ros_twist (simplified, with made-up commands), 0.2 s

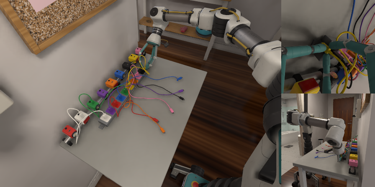R 614 -427 34, 1 72 -70, 1 70 72, 12, tips 0 -11 196, 12 2 197, -14 4 198. Base. Camera 277 201 681, 32 -53 -79, -88 -47 -4

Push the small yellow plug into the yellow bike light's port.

twist: {linear: {x: 0.000, y: 0.000, z: 0.000}, angular: {x: 0.00, y: 0.00, z: 0.00}}
gripper: {position: 0.013}
thumb: {thumb_x: 0.000, thumb_y: -0.006, thumb_z: 0.000}
index: {index_x: 0.005, index_y: 0.004, index_z: 0.000}
middle: {middle_x: 0.000, middle_y: 0.000, middle_z: 0.000}
cmd_vel: {linear: {x: 0.000, y: 0.000}, angular: {z: 0.00}}
